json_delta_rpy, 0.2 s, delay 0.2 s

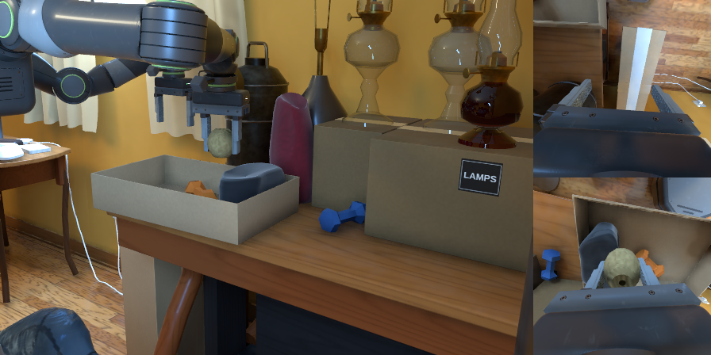R 360 -452 169, 4 3 -100, -28 96 1, 55. L 594 -82 163, 0 0 -100, 0 100 0, 110. Camera -484 -1159 396, 79 55 -26, 57 -82 1

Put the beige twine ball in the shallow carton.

{"right": {"position": {"x": -11.1, "y": 32.4, "z": -31.7}, "rotation": {"roll": 1.7, "pitch": -2.6, "yaw": -0.6}, "grip": 0.47}, "left": {"position": {"x": 0.0, "y": 0.1, "z": 0.0}}}
